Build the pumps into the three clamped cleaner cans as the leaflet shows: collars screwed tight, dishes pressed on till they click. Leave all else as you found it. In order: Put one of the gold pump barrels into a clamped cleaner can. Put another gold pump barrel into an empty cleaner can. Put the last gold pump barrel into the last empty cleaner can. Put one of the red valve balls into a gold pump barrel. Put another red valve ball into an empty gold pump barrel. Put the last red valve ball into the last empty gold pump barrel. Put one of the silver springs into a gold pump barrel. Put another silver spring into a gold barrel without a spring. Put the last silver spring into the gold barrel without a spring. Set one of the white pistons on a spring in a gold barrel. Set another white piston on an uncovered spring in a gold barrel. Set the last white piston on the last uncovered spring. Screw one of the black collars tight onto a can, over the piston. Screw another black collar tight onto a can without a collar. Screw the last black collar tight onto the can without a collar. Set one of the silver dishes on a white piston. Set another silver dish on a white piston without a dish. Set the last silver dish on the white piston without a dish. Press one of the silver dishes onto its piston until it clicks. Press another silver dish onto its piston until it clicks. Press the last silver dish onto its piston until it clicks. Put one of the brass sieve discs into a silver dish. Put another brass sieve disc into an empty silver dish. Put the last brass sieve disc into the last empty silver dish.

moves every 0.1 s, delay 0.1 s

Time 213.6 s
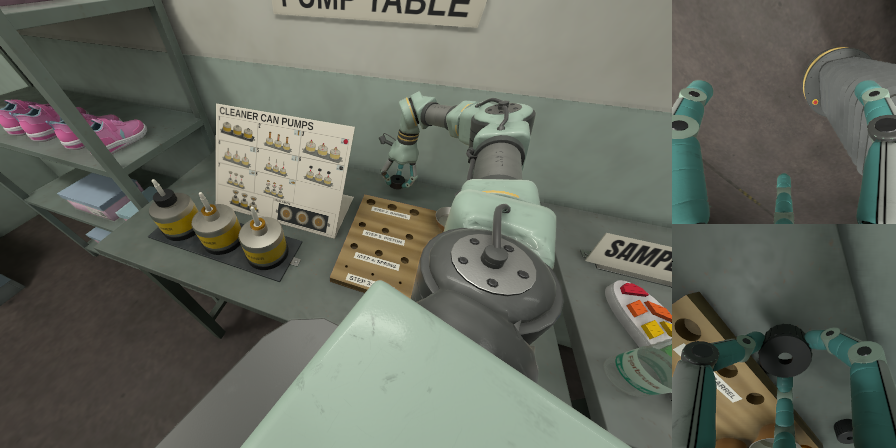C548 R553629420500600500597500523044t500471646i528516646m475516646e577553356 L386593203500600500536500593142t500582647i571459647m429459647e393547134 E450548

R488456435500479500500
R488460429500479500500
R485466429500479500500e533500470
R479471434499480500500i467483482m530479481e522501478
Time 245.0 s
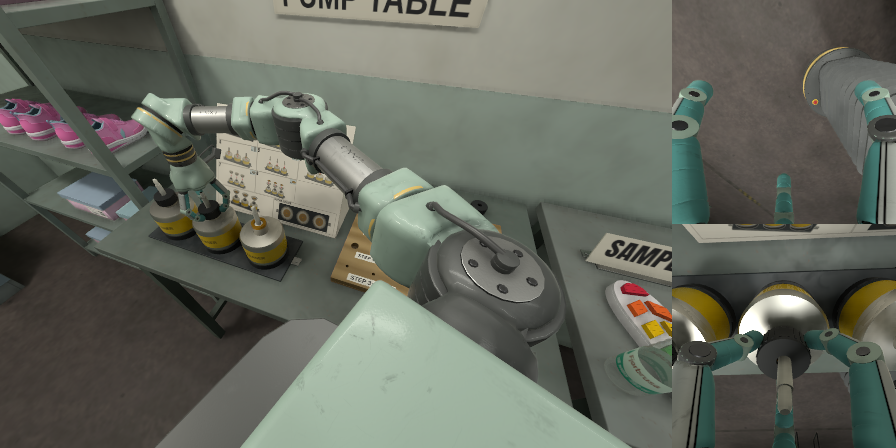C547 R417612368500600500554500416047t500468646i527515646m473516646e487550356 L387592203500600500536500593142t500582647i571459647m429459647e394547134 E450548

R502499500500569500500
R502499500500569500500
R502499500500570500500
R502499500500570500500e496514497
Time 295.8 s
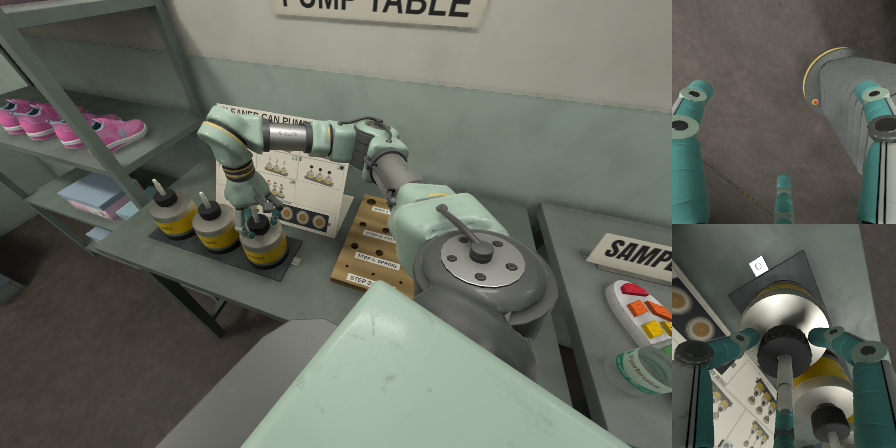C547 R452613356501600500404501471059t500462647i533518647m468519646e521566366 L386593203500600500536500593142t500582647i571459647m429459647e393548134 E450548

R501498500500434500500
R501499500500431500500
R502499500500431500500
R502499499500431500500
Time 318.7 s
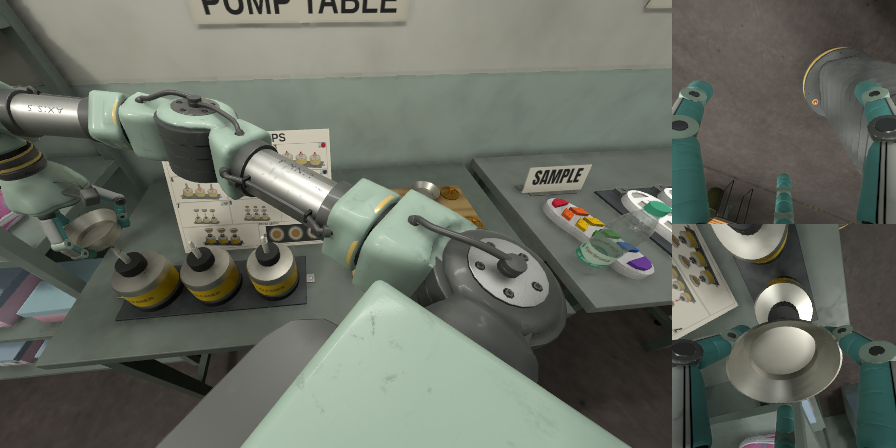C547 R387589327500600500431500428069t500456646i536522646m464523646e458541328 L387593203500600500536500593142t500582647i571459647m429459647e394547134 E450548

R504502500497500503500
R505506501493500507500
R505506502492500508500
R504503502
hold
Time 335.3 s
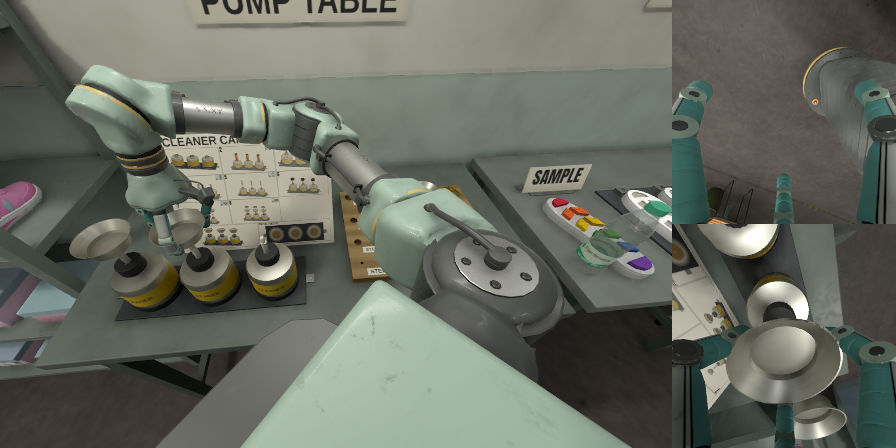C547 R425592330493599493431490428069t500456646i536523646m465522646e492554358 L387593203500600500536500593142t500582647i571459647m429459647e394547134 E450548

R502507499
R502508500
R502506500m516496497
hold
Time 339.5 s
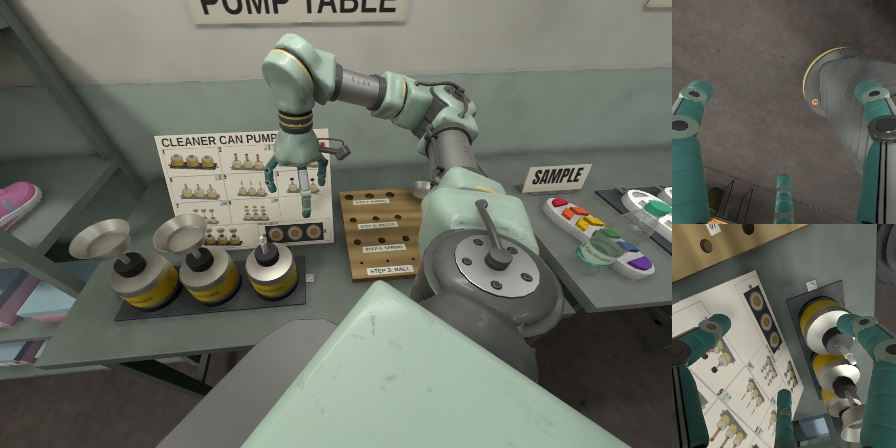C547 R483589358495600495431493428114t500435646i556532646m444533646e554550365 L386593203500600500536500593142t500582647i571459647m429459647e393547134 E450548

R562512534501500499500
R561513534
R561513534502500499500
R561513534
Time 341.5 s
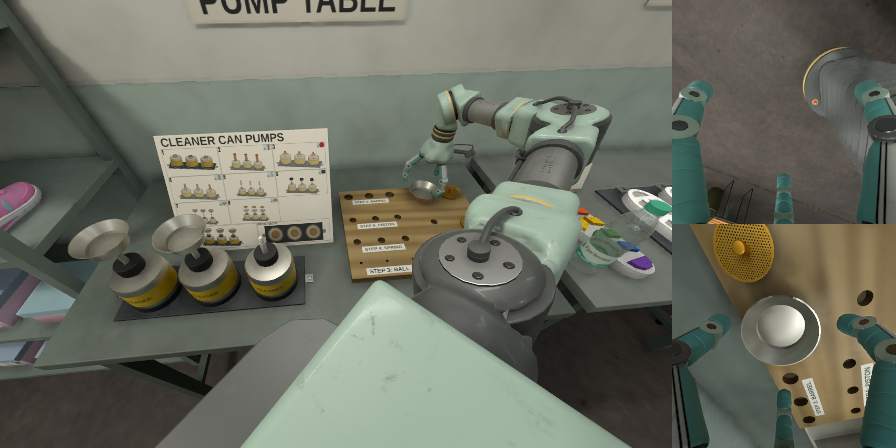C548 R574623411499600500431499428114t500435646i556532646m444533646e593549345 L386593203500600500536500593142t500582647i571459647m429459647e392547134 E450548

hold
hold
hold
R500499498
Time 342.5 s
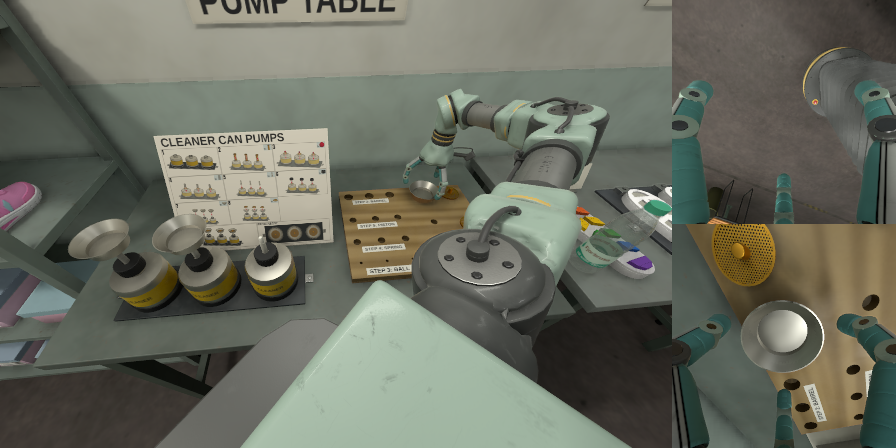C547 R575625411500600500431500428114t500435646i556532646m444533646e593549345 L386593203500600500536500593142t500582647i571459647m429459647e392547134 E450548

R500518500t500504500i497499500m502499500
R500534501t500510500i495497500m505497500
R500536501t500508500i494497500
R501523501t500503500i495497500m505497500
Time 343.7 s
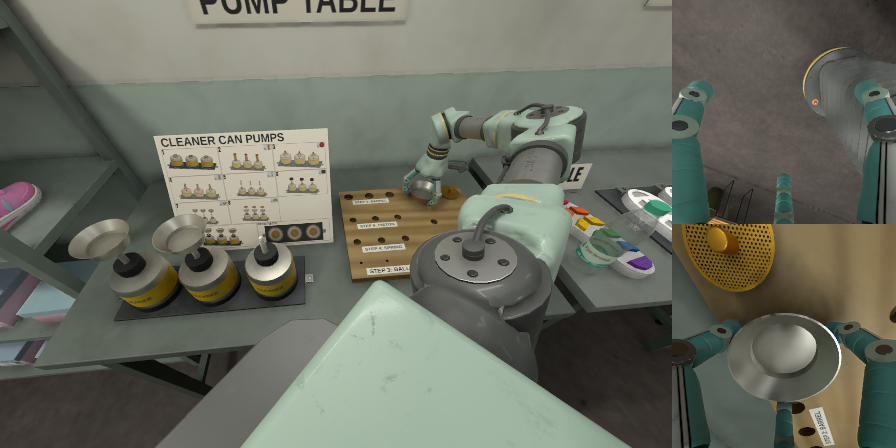C547 R575636412500600500431500428085t500446646i542524646m457525646e589551348 L386593203500600500536500593142t500582647i571459647m429459647e393547134 E450548

Rt500505500i496498500m504497500
Rt500505500i496498500m504498500
Rt500500501i500500501m504498500
Rt500499500m504498500
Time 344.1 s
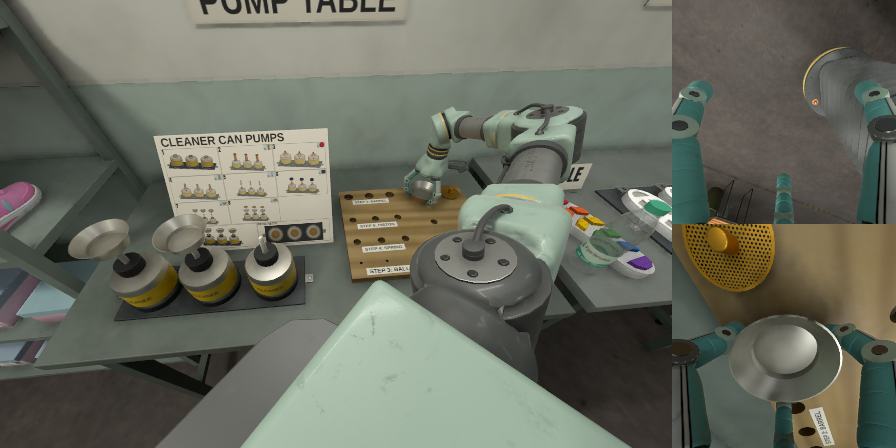C547 R575636412500600500431500428077t500450646i539523646m461522646e589551348 L386593203500600500536500593142t500582647i571459647m429459647e392547134 E450548

Rt500504500i496497500
Rt500510499i489494498m508495499
Rt500514498i484491496m513492497
R500497499m514492497
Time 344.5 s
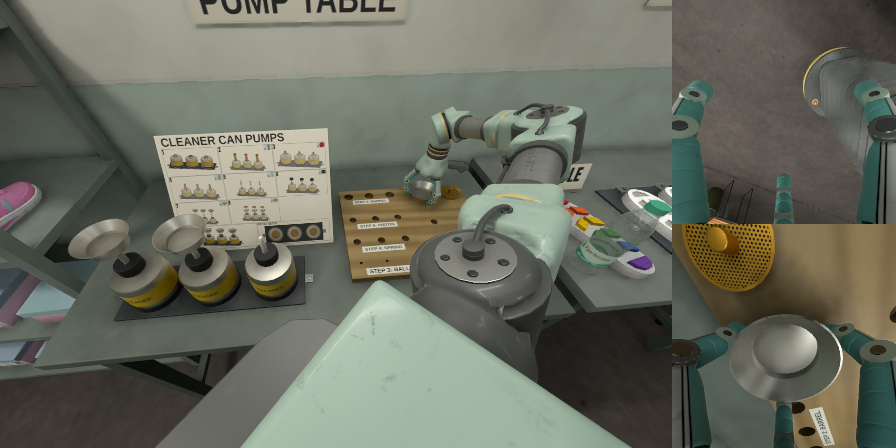C547 R575636412500600500431500428075t500452646i538523646m463522646e589551347 L386593203500600500536500593142t500582647i571459647m429459647e393547134 E450548

R500491499i486490497
R499483498t500509499m514491497
R495475495
R488469489
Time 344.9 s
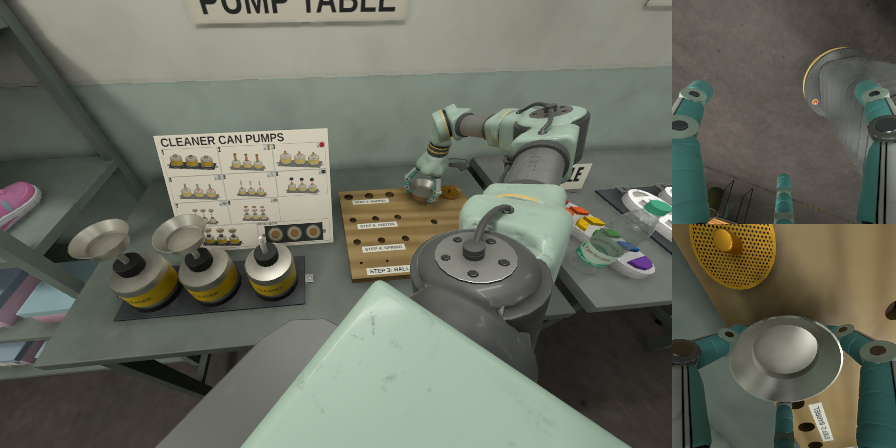C548 R574634412500600500431500428072t500454646i538523646m463522646e590551347 L386593203500600500536500593142t500582647i571459647m429459647e393547134 E450548

R472465479
R458463470
R446464461
R439466457e506497495
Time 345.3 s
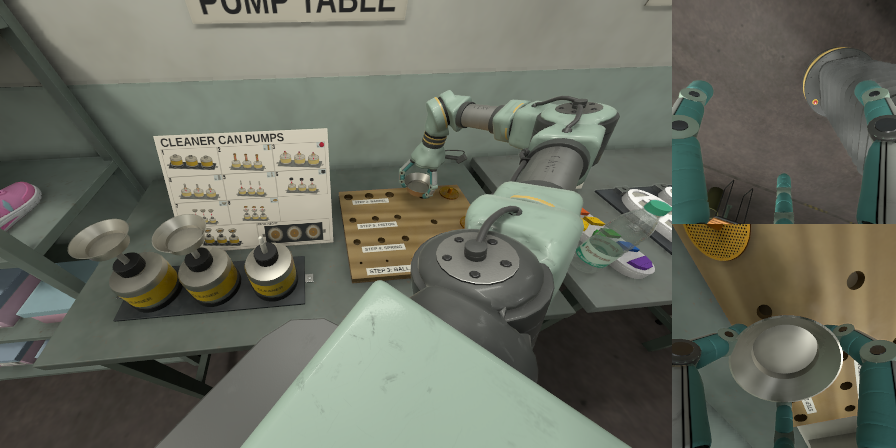C547 R565623405500600500431500428072t500454646i538522646m464521646e594548343 L386593203500600500536500593142t500582647i571459647m429459647e392547134 E450548

R436469454e500501500
R434471454e494504506
R434473453i486492497m514492497
R434474453
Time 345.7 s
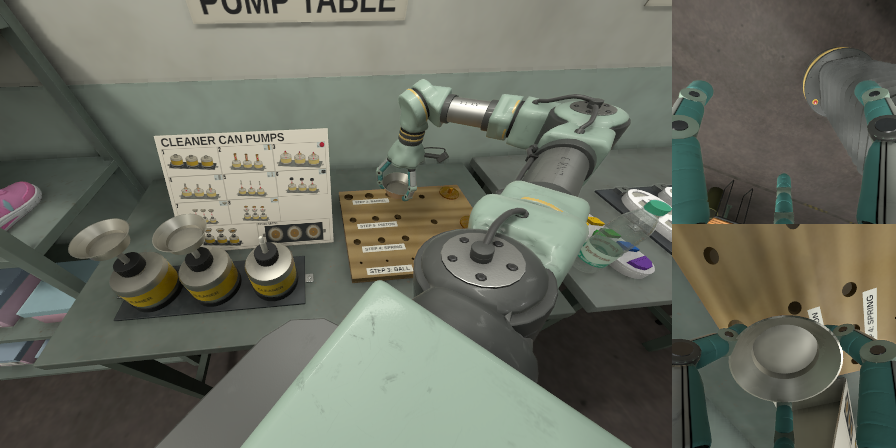C547 R544613391500600501431501428072t500454646i538522646m464521646e596547342 L386593203500600500536500593142t500582647i571459647m429459647e393547134 E450548

R434474453
R433475453
R433476452
R433477452
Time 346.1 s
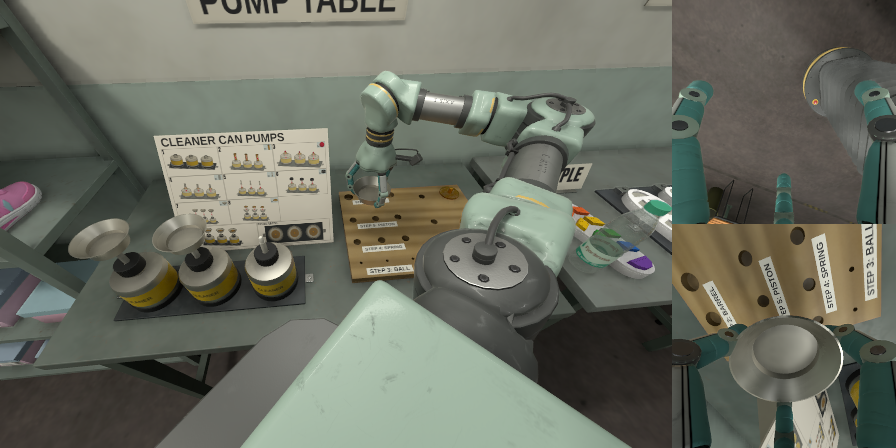C547 R521605376500600501431501428072t500454646i538523646m464522646e589549348 L386593203500600500536500593142t500582647i571459647m429459647e393547134 E450548

R433477452
R433477453e434503534
R433477453e426499532
R434477453
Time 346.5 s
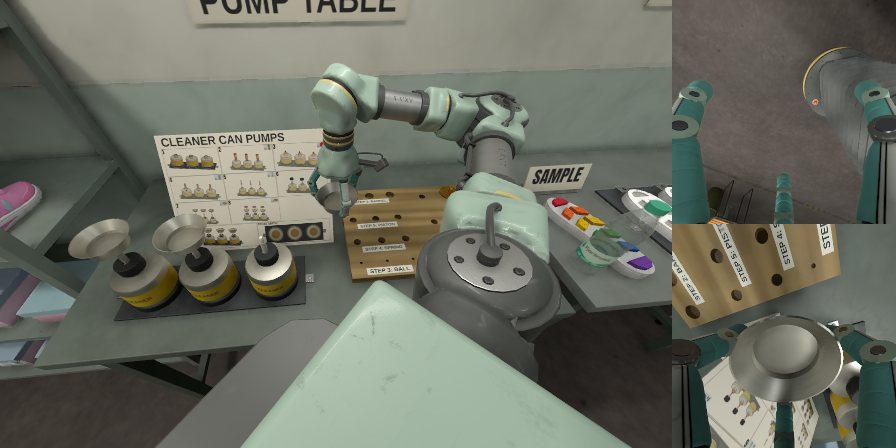C547 R499598360500600501431500428072t500454646i538523646m464522646e571552359 L386593203500600500536500593142t500582647i571459647m429459647e393547134 E450548

R434479452
R434479452
R437481455
R443485459
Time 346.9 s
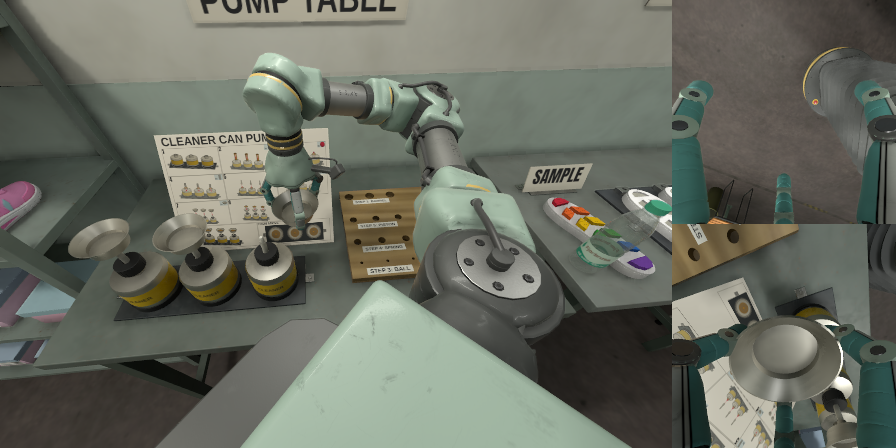C547 R477591344500600501431501428072t500454646i538523646m464522646e544550367 L386593203500600500536500593142t500582647i571459647m429459647e393547134 E450548

R455491467
R468496476
R483499487
hold
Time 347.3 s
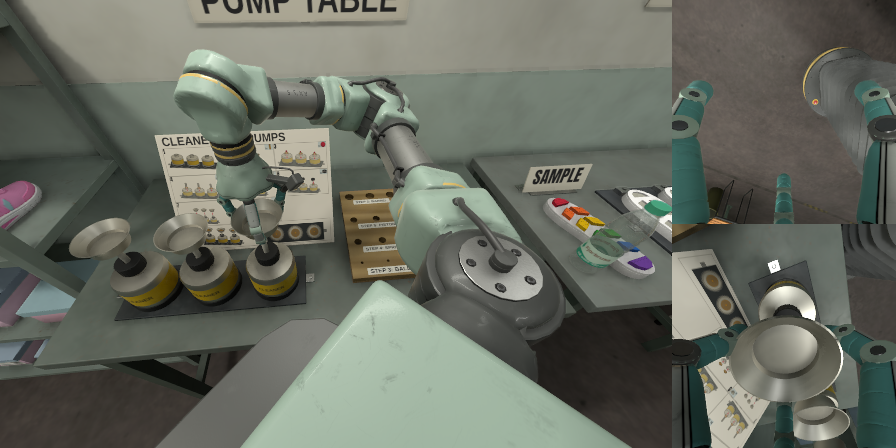C547 R462588334500600501431501428072t500454646i538523646m464522646e522549368 L387593203500600500536500593142t500582647i571459647m429459647e394547134 E450548

hold
R502499500
hold
hold
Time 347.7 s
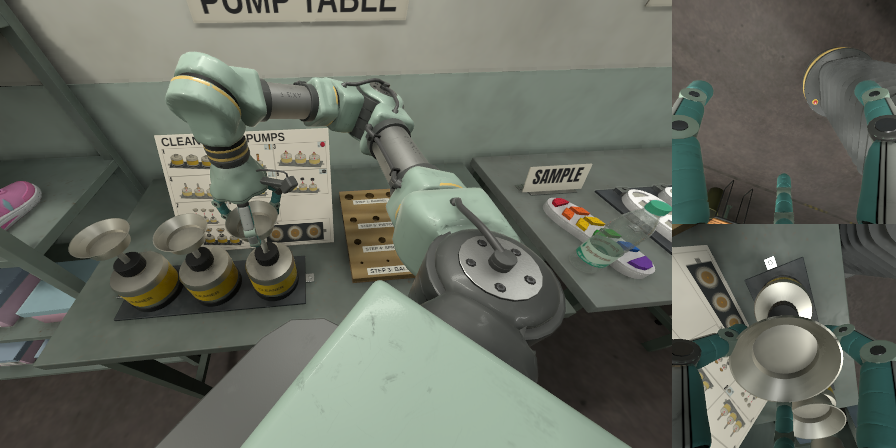C547 R461588333500600500431500428072t500454646i538523646m464522646e519549367 L386593203500600500536500593142t500582647i571459647m429459647e393547134 E450548

hold
hold
R503499501
Rt500508500i485492497m514493497
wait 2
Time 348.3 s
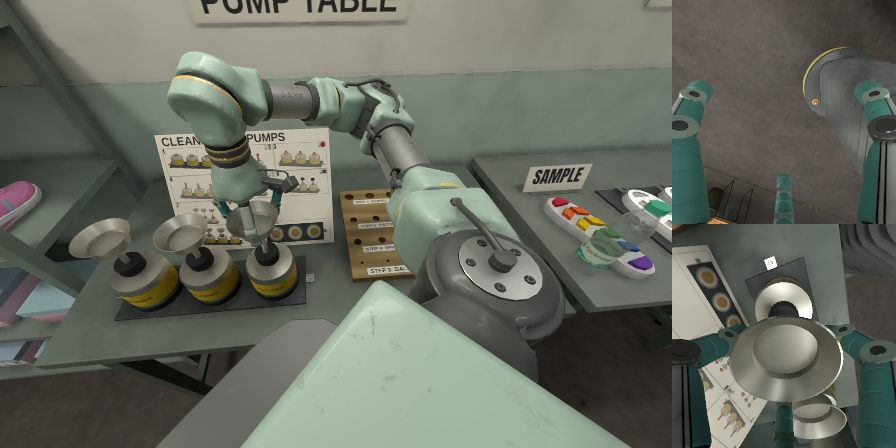C547 R461588334500600500431500428072t500454646i538523646m464522646e519549367 L386593203500600500536500593142t500582647i571459647m429459647e393547134 E450548

hold
R502502500499500501500
R503505500498500502500
R504505501
hold
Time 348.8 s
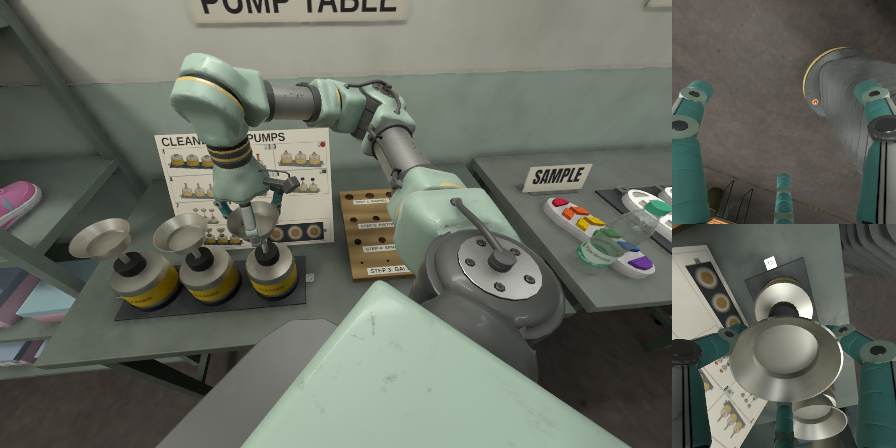C547 R461589334499600499431499428073t500453646i538523646m464522646e520550367 L386593203500600500536500593142t500582647i571459647m429459647e394547134 E450548

R502499500500500501500
hold
hold
R501499500
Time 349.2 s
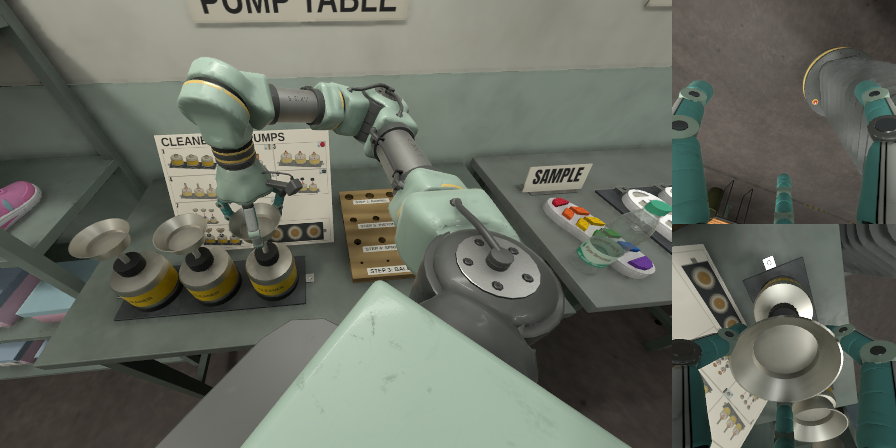C547 R462590334498600499431498428073t500453646i538523646m464522646e521551367 L386593203500600500536500593142t500582647i571459647m429459647e393547134 E450548

hold
R501500500
R502501500
R501503500
R502504500
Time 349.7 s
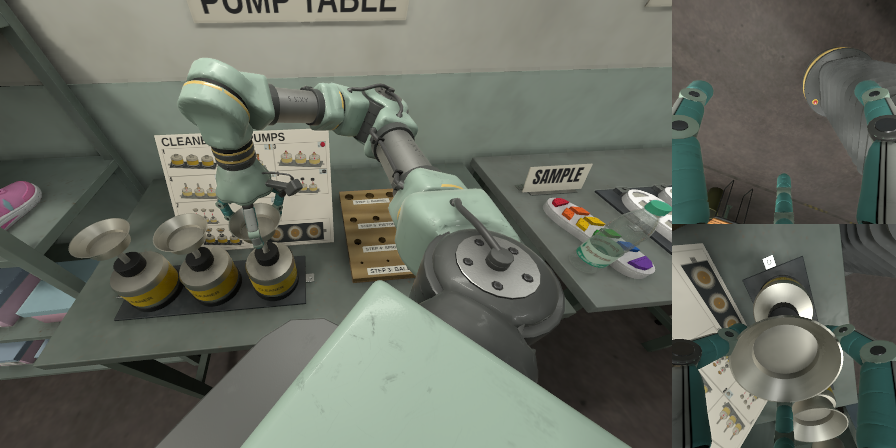C547 R462590334498600499431498428073t500453646i537523646m464522646e521551367 L386593203500600500536500593142t500582647i571459647m429459647e393547134 E450548

R501506500
R501507500
R501508500
R502507499
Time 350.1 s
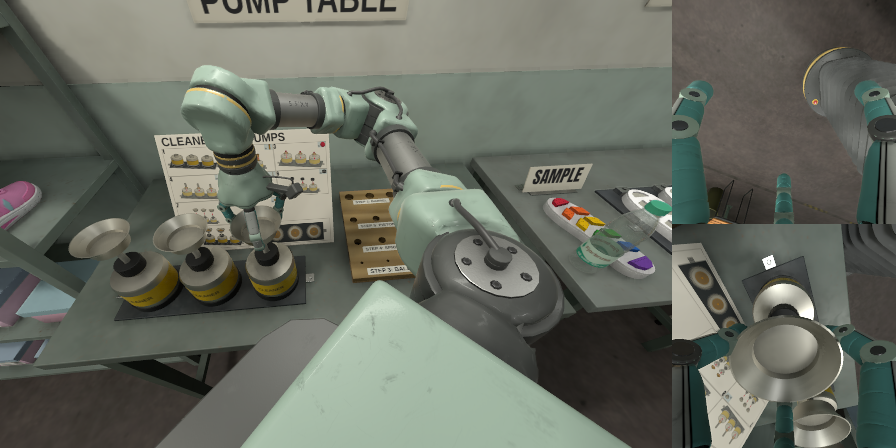C547 R462592334498600499431498428073t500453646i538523646m464522646e522553367 L386593203500600500536500593142t500582647i571459647m429459647e393547134 E450548

R502504499
hold
hold
hold
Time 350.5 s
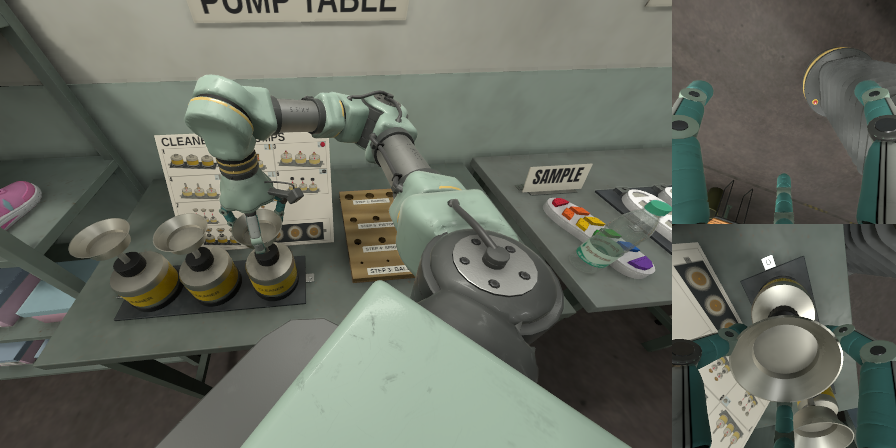C547 R462594334498600499431498428073t500453646i538523646m464522646e522554367 L386593203500600500536500593142t500582647i571459647m429459647e393547134 E450548

Rt500504500i492496499m507496499
Rt500499500i500500501m501500500
Rt500499500i501501500m499501500
Rt500498500i502501500m498501500
Rt500497500i503501500m497501500
Rt500492500i508504500m491505500
Rt500482500i517509500m483509500
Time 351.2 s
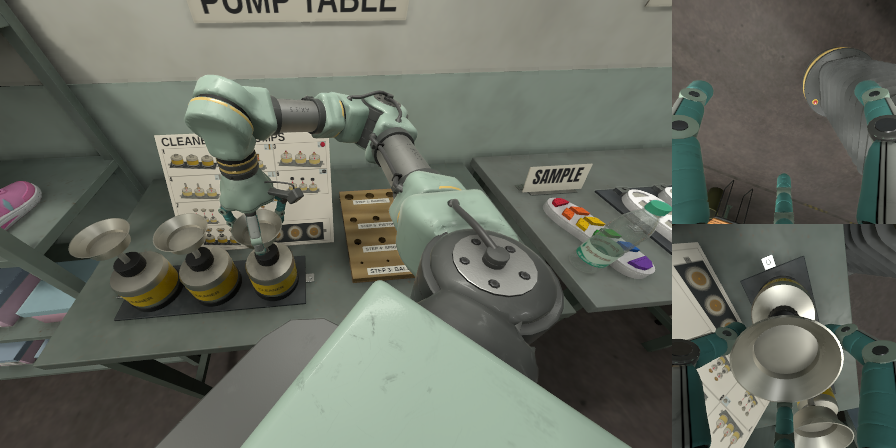C547 R462594334498600499431498428079t500450646i540525646m461523646e522554367 L386593203500600500536500593142t500582647i571459647m429459647e393547134 E450548

Rt500486500i514507500
Rt500492500
hold
Rt500501500
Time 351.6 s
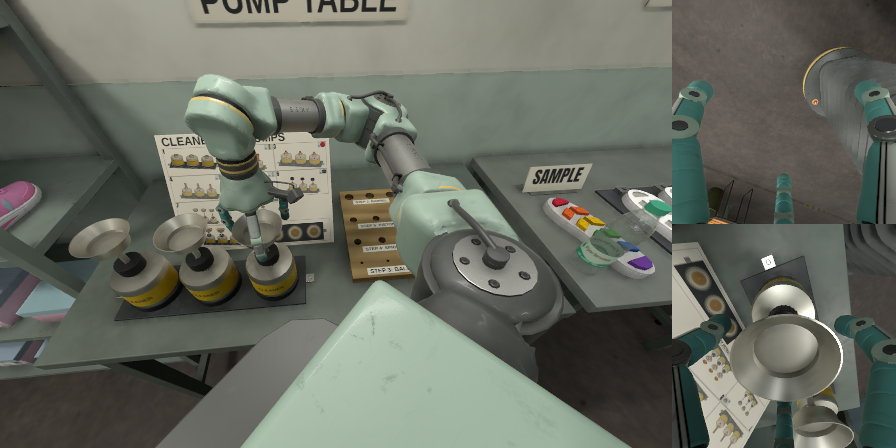C547 R462594334498600499431498428112t500435646i555532647m446532647e522554367 L386593203500600500536500593142t500582647i571459647m429459647e393547134 E450548

hold
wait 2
R501493500
R501483500
R501474500
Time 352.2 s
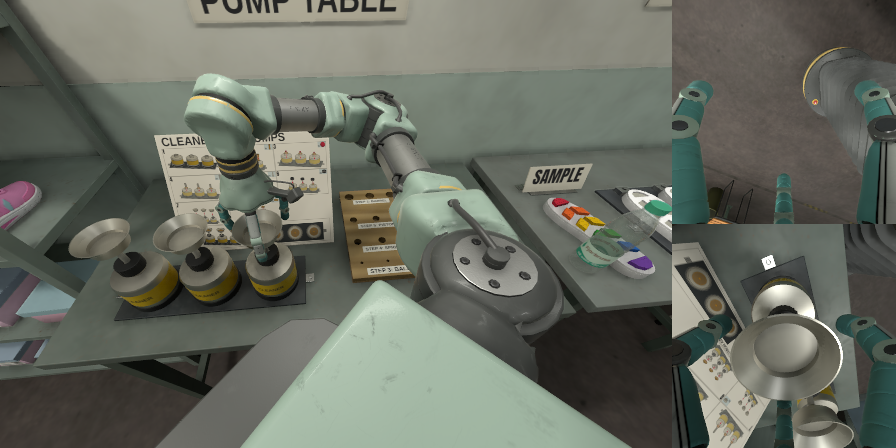C547 R462593334498600499431498428112t500436646i555532647m445532646e522554367 L386593203500600500536500593142t500582647i571459647m429459647e393547134 E450548

R502470500
R502475500
R502484499
hold
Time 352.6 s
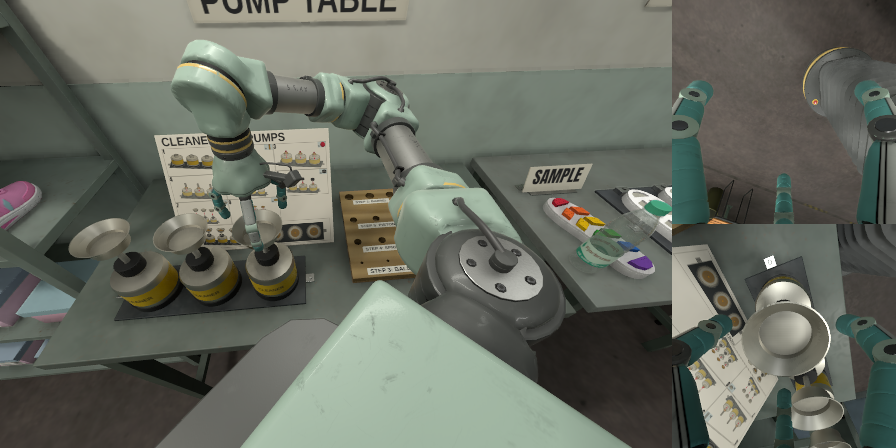C547 R462585334498600499431498428112t500436646i555532647m444532646e521548367 L386593203500600500536500593142t500582647i571459647m429459647e393547134 E450548

hold
hold
R494490500t500504500i497498500m504498500
R485482499t500512500i490494500m511494500
R467477497i490494500m511494500
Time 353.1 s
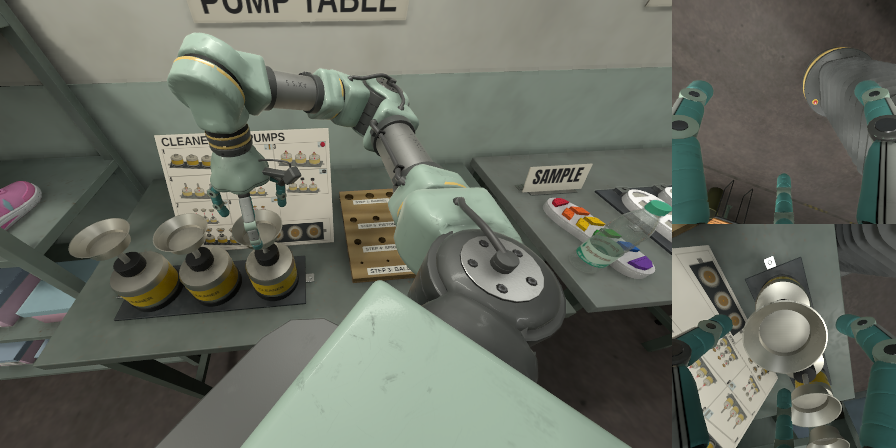C547 R461584334498600499431498428111t500437646i555532647m445532646e521547367 L386593203500600500536500593142t500582647i571459647m429459647e393547134 E450548

R451479494t500509500i490494500m511494500
R438485493t500504500i490494500m510494500
R433490492501500499500t500503500i490494500m510494500
R431494492t500504500i490494500m510494500
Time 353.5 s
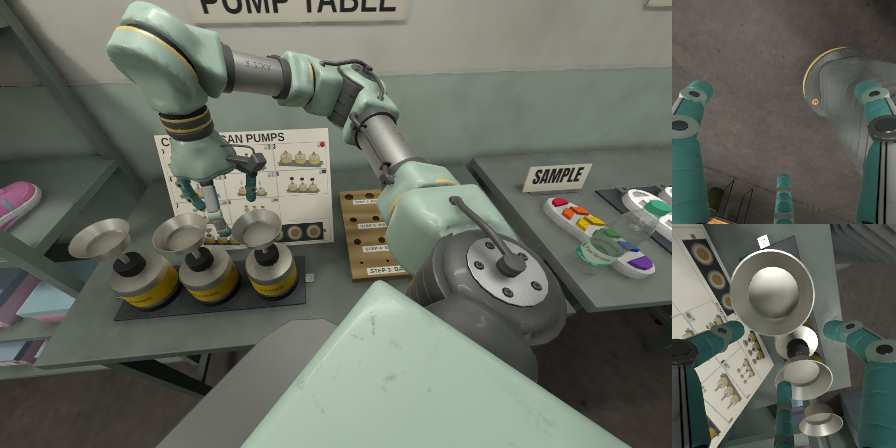C547 R447577332498600498431498428085t500449646i544525647m458525646e507541364 L386593203500600500536500593142t500582647i571459647m429459647e393547134 E450548

R431497492t500508500i490494500m510494500
R432499493t500512500i489494500m510494500
R433500493t500512500i489494500m510494500
R432503493t500512500i489494500m510494500
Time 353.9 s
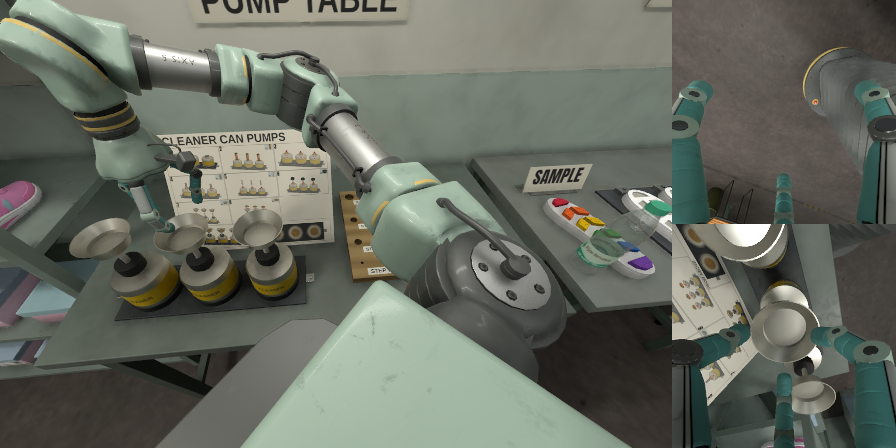C547 R424576330500600499431499428061t500456646i532518647m469518647e488537355 L387593203500600500536500593142t500582647i571459647m429459647e394547134 E450548

R432505493501500500500t500512500i495497500m504497500
R435510494t500512500i495497500m504497500
R441514494t500503499i494496498m506496498
R454518496t500501500i498499500m501499500
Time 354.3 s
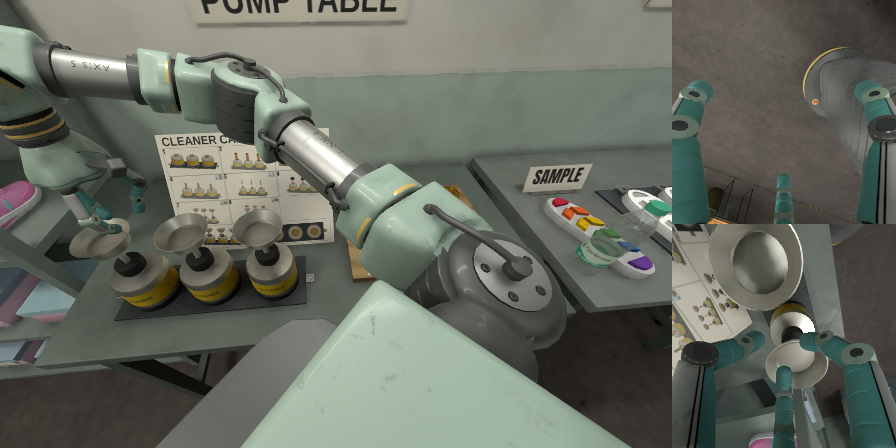C547 R401578328501600499431500428038t500471646i523513647m477513647e469534340 L387593203500600500536500593142t500582647i571459647m429459647e394547134 E450548

R469521497t500504499i495497498m504498498
R485517499t500517494i482490490m518490491
Rt500504501i500500501m500500501
Rt500505498i493496497m508496497
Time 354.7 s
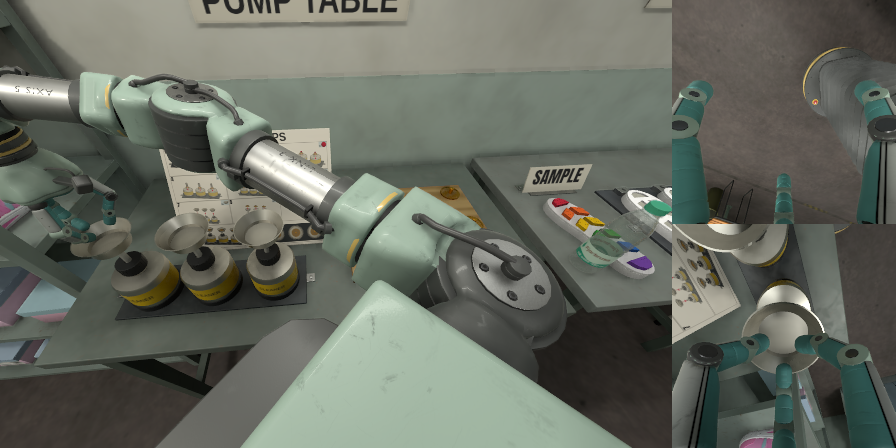C547 R388584327501600500431500428023t500478645i515509644m483509644e458537328 L387593203500600500536500593142t500582647i571459647m429459647e394547135 E450548

Rt500494504i510506505m491505505
Rt500496502
Rt500496502m493504503
hold
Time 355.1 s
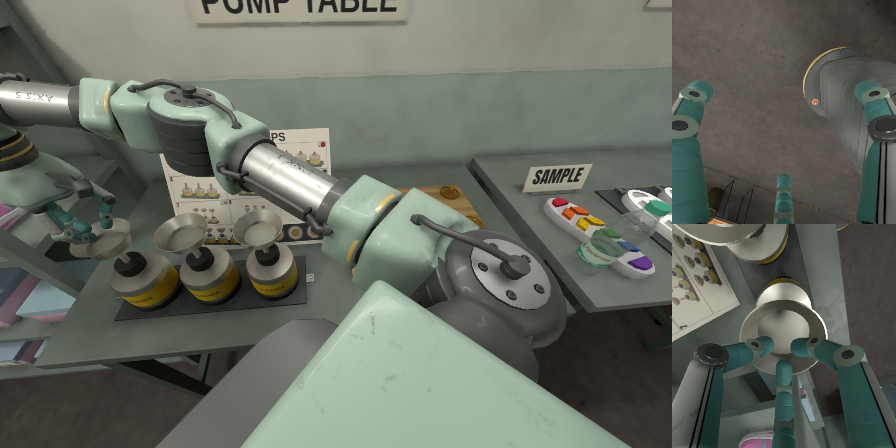C547 R387585327500600500431500428023t500479646i516509645m484509645e458537327 L387593203500600500536500593142t500582647i571459647m429459647e394547134 E450548

hold
hold
hold
R502507500
R502517500
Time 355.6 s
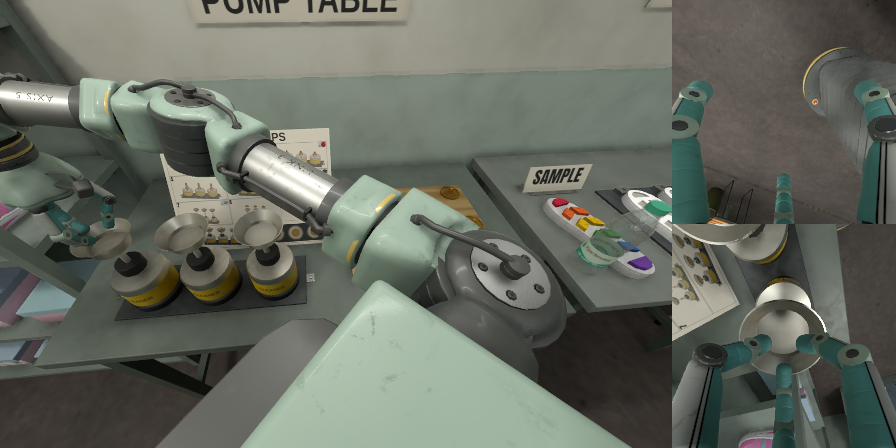C547 R387585327500600500431500428029t500477647i519511646m480511647e458538327 L387593203500600500536500593142t500582647i571459647m429459647e394547134 E450548

R502522500
R502521500
R502517500
R503514500
